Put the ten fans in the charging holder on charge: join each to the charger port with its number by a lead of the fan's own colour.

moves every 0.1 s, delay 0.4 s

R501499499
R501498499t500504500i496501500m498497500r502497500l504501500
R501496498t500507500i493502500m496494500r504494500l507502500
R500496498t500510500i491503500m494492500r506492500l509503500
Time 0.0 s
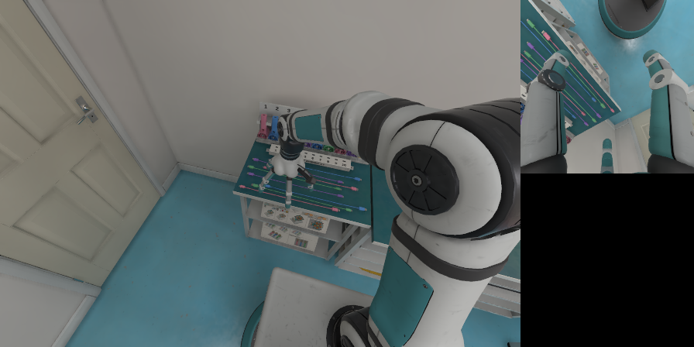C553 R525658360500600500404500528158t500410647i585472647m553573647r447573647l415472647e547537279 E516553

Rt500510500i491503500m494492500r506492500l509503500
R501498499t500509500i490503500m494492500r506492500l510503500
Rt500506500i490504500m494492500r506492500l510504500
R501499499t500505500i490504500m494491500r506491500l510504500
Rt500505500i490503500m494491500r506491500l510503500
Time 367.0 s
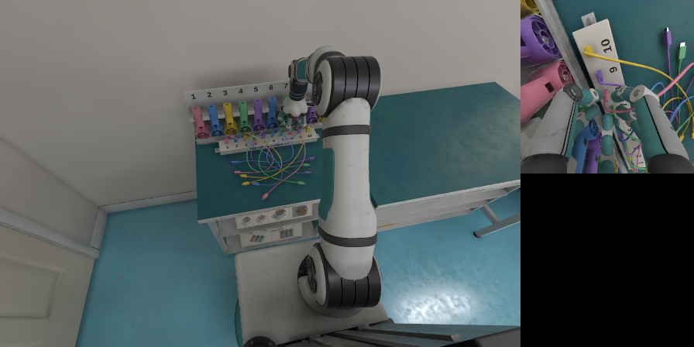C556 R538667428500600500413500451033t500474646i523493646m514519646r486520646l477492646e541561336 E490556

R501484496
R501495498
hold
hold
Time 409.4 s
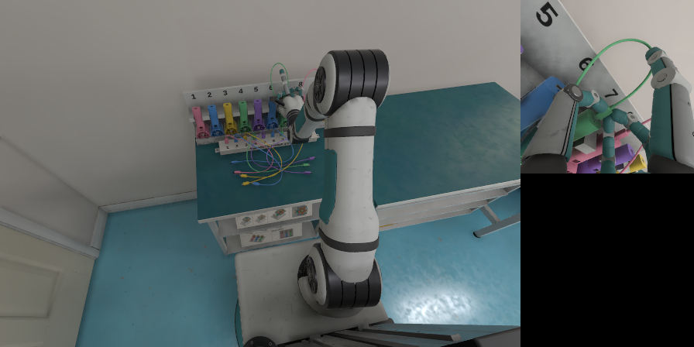C556 R532642450492501600600497508010t500487632i589471645m508511632r494512632l408471644e540556332 E490556

R501502499t500513490m492489491r505489491
R502505498m492489490
R502506498
R502506498t500513489
R502506498
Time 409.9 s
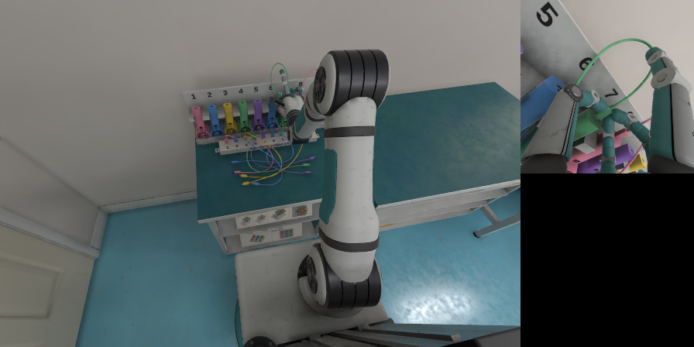C556 R532642450492501600600497508010t500487632i589471645m508511632r494512632l408471644e540556332 E490556

R502506498
R502507498
hold
hold
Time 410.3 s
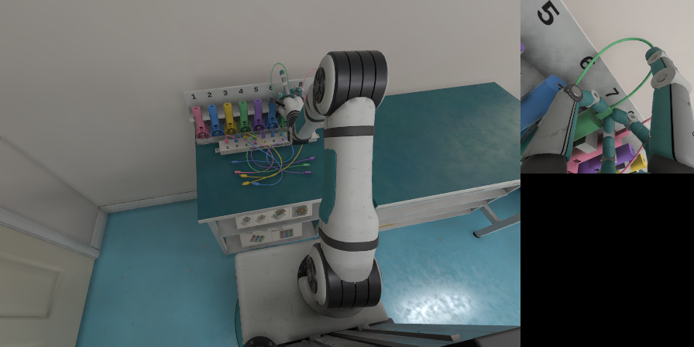C556 R532643450492501600600497508010t500487632i589471645m508511633r495512632l410471645e540556333 E490556

hold
R502506498
hold
R502506498
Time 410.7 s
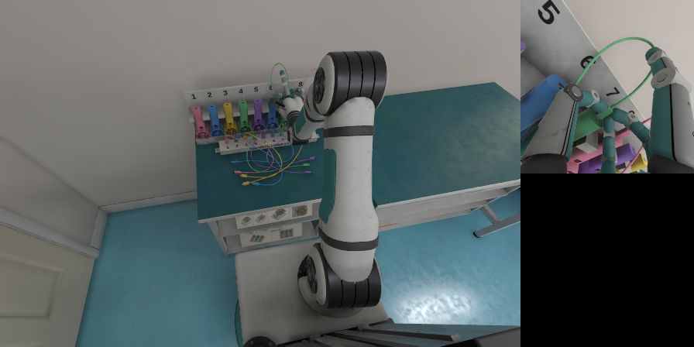C556 R532643450492501600600497508010t500487632i589471645m508511633r495512632l410471645e540557334 E490556

R502506497
R502507497
hold
hold
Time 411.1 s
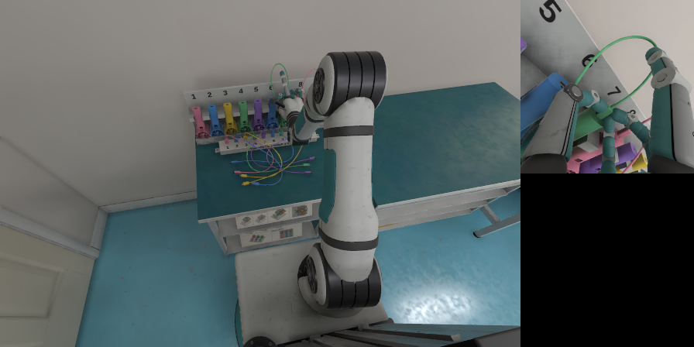C556 R532644450492501600600497508010t500487632i589471645m508511633r495512632l411470645e540557334 E490556

hold
R502503498
R502499498i501500500
R502498498t500508493i507498497m495494493r501493494l496499498
R502497498t500497498i516495491m501502497r496502498l485496491
Rt500489502i517495488m506508500r492508501l486496492
